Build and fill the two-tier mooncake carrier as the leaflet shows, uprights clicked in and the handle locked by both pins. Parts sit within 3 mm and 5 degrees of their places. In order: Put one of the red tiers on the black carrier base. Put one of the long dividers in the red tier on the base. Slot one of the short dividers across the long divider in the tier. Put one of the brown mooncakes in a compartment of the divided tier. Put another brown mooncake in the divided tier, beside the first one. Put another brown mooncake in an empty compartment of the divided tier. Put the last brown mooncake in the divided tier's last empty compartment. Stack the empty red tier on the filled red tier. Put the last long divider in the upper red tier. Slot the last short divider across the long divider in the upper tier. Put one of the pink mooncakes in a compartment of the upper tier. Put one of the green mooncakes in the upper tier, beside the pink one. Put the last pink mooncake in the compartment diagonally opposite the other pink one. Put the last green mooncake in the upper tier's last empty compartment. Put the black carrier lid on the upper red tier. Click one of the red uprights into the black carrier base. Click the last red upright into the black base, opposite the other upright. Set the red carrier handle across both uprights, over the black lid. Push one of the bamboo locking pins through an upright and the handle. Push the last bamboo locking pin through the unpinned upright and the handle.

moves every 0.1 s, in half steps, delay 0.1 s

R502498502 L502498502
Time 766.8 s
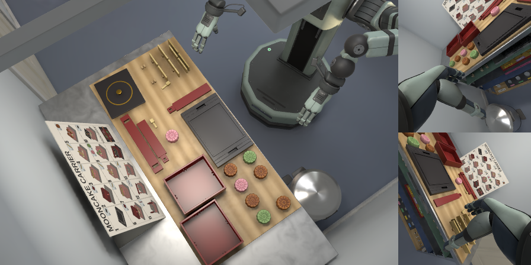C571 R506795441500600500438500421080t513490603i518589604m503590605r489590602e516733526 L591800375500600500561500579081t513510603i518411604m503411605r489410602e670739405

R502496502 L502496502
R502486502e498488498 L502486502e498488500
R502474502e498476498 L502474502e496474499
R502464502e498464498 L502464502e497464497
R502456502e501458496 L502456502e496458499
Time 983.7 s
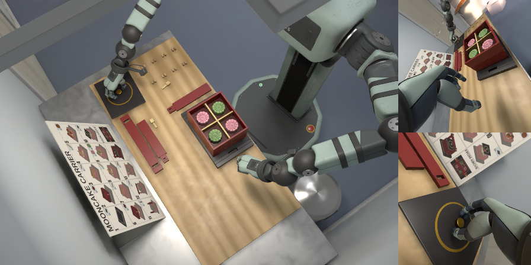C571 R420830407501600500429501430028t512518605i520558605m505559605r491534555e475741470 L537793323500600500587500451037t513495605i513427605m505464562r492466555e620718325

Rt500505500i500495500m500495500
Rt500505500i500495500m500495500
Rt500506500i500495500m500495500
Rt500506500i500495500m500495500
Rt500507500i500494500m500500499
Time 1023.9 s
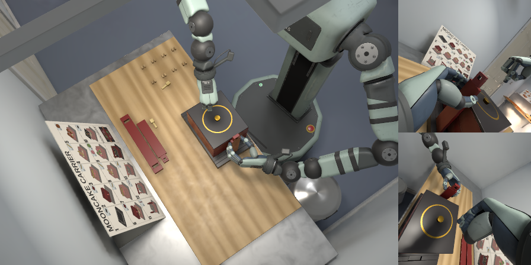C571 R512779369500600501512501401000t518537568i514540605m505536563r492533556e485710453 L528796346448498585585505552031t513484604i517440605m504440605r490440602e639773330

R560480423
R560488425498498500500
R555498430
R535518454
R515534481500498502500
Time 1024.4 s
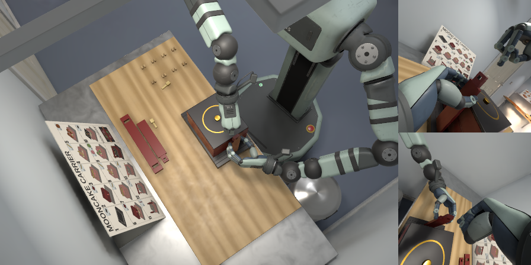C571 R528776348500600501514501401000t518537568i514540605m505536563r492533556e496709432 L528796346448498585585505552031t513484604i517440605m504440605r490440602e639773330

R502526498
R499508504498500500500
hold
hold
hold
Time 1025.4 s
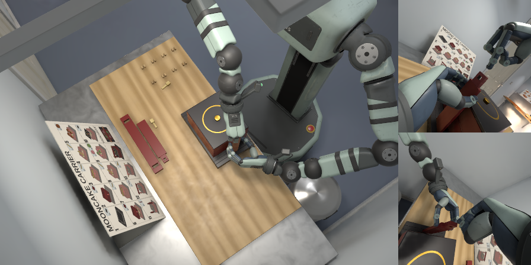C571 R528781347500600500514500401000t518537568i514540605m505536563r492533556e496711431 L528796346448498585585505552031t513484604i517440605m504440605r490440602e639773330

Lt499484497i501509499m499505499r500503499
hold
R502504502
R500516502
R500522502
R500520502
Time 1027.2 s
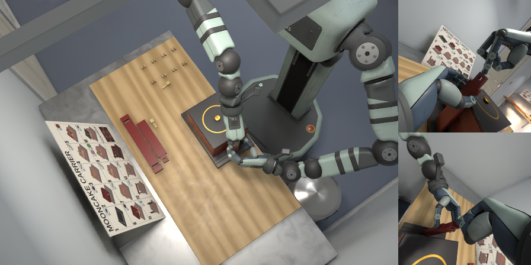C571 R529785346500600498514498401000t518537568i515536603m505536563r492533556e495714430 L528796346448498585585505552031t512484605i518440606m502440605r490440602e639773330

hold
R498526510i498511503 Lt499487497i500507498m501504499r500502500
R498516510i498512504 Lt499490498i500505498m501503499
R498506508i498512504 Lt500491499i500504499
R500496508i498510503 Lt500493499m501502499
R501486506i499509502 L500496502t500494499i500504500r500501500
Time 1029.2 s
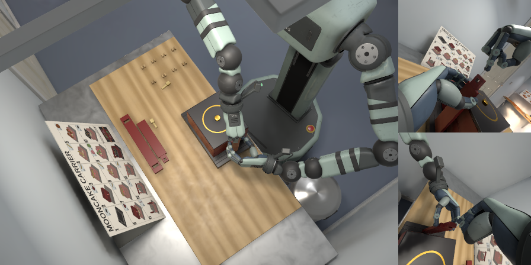C571 R528780347500600500514500401000t518537568i514540605m505536563r492533556e496711431 L528795346448498585585505552036t511486605i518438606m503438605r490438602e639772330

Lt500505500i500495500m500495500r500495500
Lt501507500i500491500m500492500r500490500
Lm500492500
Lt501503500m500495500
hold
Lt501500500
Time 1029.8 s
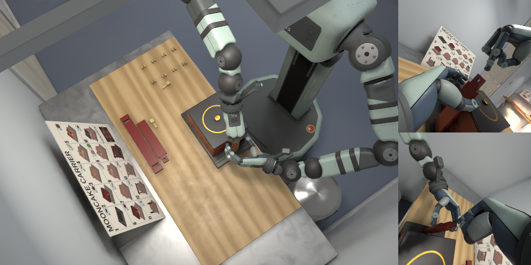C571 R528781347500600500514500401000t518537568i514540605m505536563r492533556e496711431 L528795346448498585585505552052t512493605i518429606m503428605r489428602e639772330

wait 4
L499498504
hold
hold
hold
R499490504 L508500490
R497486503 L517498479498500500500
R476496507498506498500 L515494479486506499500
R452512512499512496500 L510490484474512498500
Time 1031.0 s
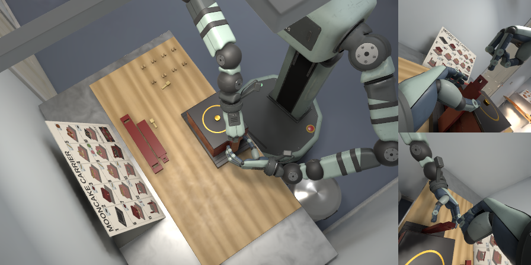C571 R528779347500600500514500401000t518537568i514540605m505536563r492533556e495711432 L530795343448500586586505551052t512493605i518429606m503428605r489428602e640770329

R429532517500516492500 L503486486467516499500
R416544518498520491500 L503482488466516498500
R412550519498522491500e463548529 L503482488466516498500
R414552520498522491500 L505480489466516498500
R416552518498522491500 L504480491466516498500
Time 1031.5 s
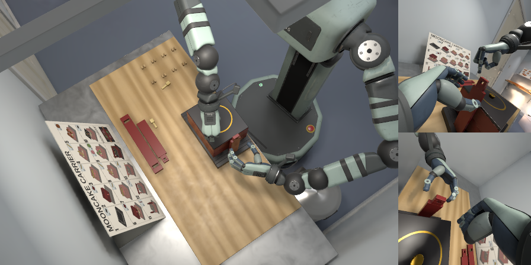C571 R507789350508600499496499400000t518537568i514540605m505536563r492533556e486720441 L531792338461527588592518535052t512493605i518429606m503428605r489428602e638760325

R416550518497522493500 L504480491466516498500
R414552520497524493500 L504480491466518498500
R414552520498524491500 L502480492466518496500
R414554520498522491500 L502480492466516496500
R416554520498522491500 L504480491466516498500
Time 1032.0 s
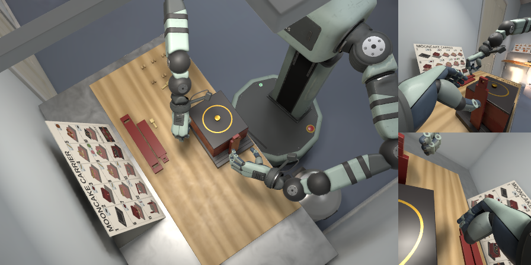C571 R484804354515599494475498403000t518537568i514540605m505536563r492533556e481731447 L533788335475555580596524514052t512493605i518429606m503428605r489428602e634750322

R418554519498522491500e492552506 L504482491466516498500e480470498
R418554519497522493500 L504480493466516498500
R420554517497522493500 L503480495467518499500
R425554516499520494500 L504482493467518499500
R440546513499518494500 L504484493466516498500
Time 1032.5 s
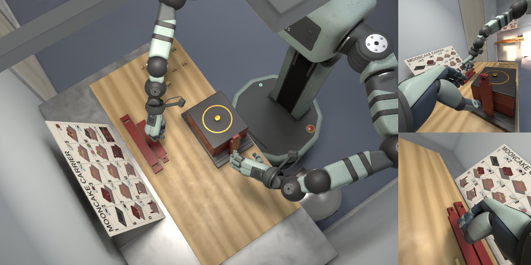C571 R461819358521597489455500411000t518537568i514540605m505536563r492533556e480743447 L534784331486578562597524491052t512493605i518429606m503428605r489428602e629740321

R459534511499514496500 L504482493466516498500
R478518507 L506482493466516498500
L506482493466516496500
L506482493466516496500
R503498503 L504482493467516499500
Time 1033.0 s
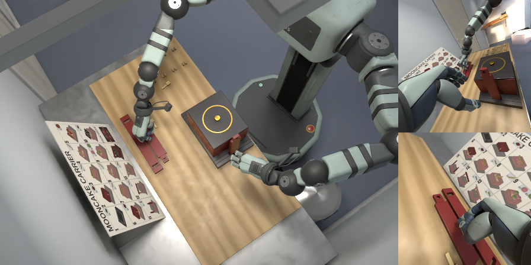C571 R454826359523597488448501414000t518537568i514540605m505536563r492533556e481747445 L536780327496595532594515468052t512493605i518429606m503428605r489428602e625729322

L506484493467516499500
L506486493466516498500
L506486493466518498500
L506488493470516497500
L503494497480508498500
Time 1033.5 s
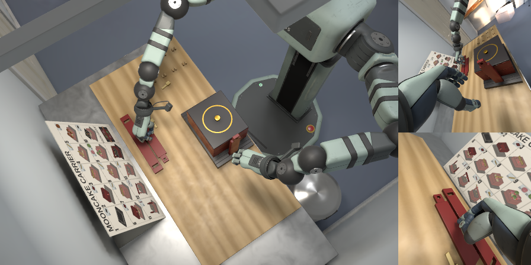C571 R454826359523597487448501414000t518537568i514540605m505536563r492533556e481747445 L537777324499600505588503453052t512493605i518429606m503428605r489428602e623720324

hold
hold
hold
hold
hold
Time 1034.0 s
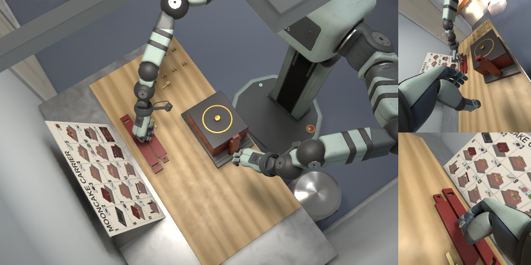C571 R454826359523597487448501414000t518537568i514540605m505536563r492533556e481747445 L537776323500600499587499451052t512493605i518429606m503428605r489428602e623719324

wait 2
R503510503498502500500
R503522503
R503524505 L502498502
R503516503
R504508499
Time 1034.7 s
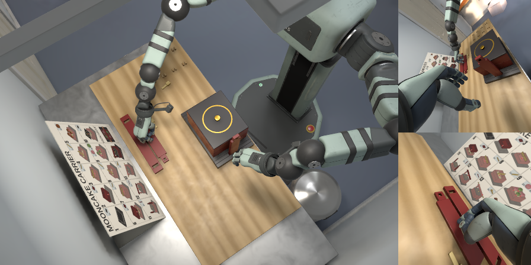C571 R454830359523596487448501415000t518537568i514540605m505536563r492533556e481750445 L537776323500600499587499451052t512493605i518429606m503428605r489428602e623719324

R509502496i500499500
R519502490i500499500
R529502480i500501500
R535502473i500502501
R535502471
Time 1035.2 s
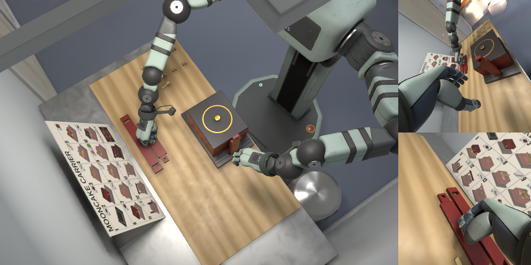C571 R458830356523596486448500415000t518537568i515538604m505536563r492533556e483750442 L537776323500600499587499451052t512493605i518429606m503428605r489428602e623719324

R537500473
R536502477i499503501
R535502483i499503501
R535502489i499504501
R533502497
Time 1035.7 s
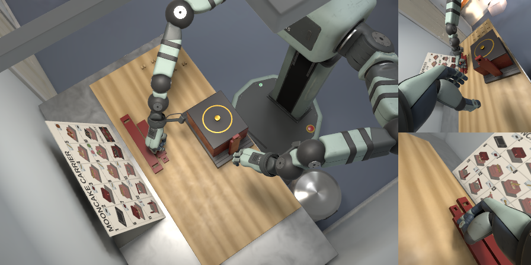C571 R466830349523596486448500415000t518537568i515539604m505536563r492533556e484750438 L537776323500600499587499451052t512493605i518429606m503428605r489428602e623719324

R528502502e500508502
R516500503
R505496503i500502501
R502488502i500501501
R502478502
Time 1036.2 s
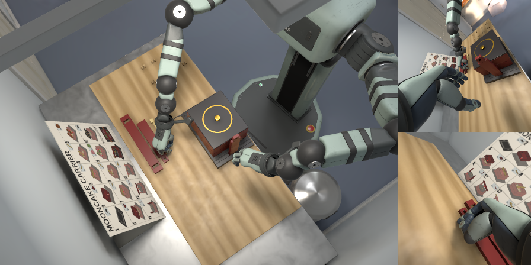C571 R471831349523596487448500415000t518537568i515540605m505536563r492533556e484750439 L537776323500600499587499451052t512493605i518429606m503428605r489428602e623720324

R502472502
R500470502
R501480504
hold
hold
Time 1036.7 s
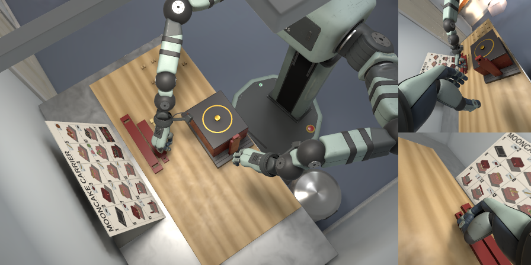C571 R471825349523596487448500415000t518537568i515539604m505536563r492533556e483747440 L537776323500600499587499451052t512493605i518429606m503428605r489428602e623720324

hold
R502498502
R500498500
R494502488
R486508479
R486508472
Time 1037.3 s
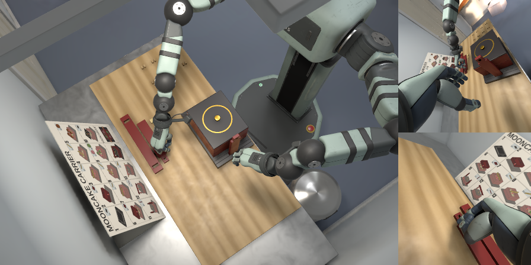C571 R469826346523596487448501415000t518537568i515539604m505536563r492533556e485748437 L537776323500600499587499451052t512493605i518429606m503428605r489428602e623720324

R486508472
R488514479
R492516488
R497516497
R500514502
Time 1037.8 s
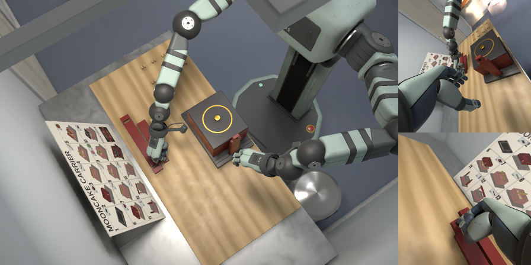C571 R466830341523596487448501415000t518537568i515539604m505536563r492533556e490753429 L537776323500600499587499451052t512493605i518429606m503428605r489428602e623720324

R501510504
R503510505i500501501
R507510504500500498500i499502501
R514510501503500497500
R527510498i499503501
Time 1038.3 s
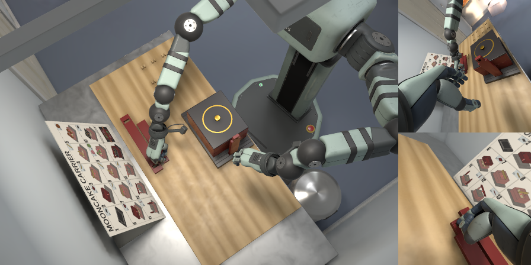C571 R467831340523596486447501415000t518537568i515538604m505536563r492533556e491754428 L537776323500600499587499451052t512493605i518429606m503428605r489428602e623720324

R538510494503498495500
R547510492504498493500
R551510493506498493500i499503501
R551510493506498493500i499504501
R546510494505500495500
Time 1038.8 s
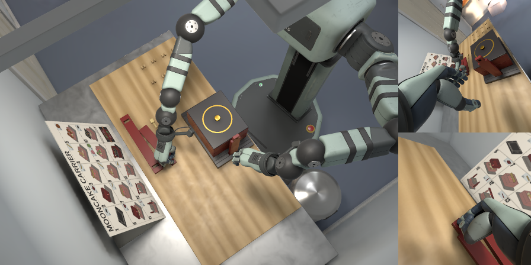C571 R475830338528595489448505415000t518537568i515539604m505536563r492533556e493753426 L537776323500600499587499451052t512493605i518429606m503428605r489428602e622720324

R544510497505500495500
R539510499i499504501
R526510502503498497500
R516506503
R509500506
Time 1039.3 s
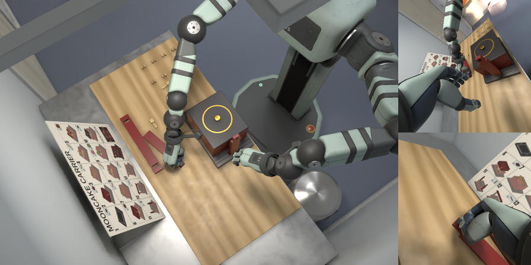C571 R482830336530595491448508415000t518537568i515539604m505536563r492533556e494752425 L537776323500600499587499451052t512493605i518429606m503428605r489428602e623720324

R505490505
R499476506i499504501
R492464506i500502501
R494474507i500501500
L501498504
